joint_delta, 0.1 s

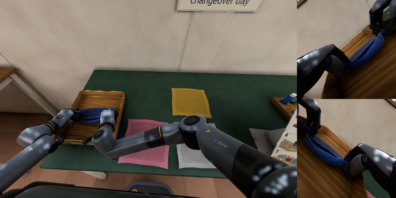R joints 59 -3 -101 76 -8 -79 109, 459 254 39, 43 10 -90, 87 21 45, 4, tips 18 42 121, 25 63 125, 6 63 126, -13 56 121. L joints -37 60 -1 114 39 -5 13, 449 432 36, 43 -8 -90, -88 16 -44, 3, tips 17 -43 121, 25 -63 126, 6 -63 126, -13 -54 121. Torso joints 698. Base. Head 4 50. Camera 127 6 628, 64 5 -77, 7 -100 0

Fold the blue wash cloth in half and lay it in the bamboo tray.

R499502499504498498500496t500508497i499488496m500493497r500501500 L497500502502500501500501t499508502i500503498m500502499r499492500 B500500500 E500500
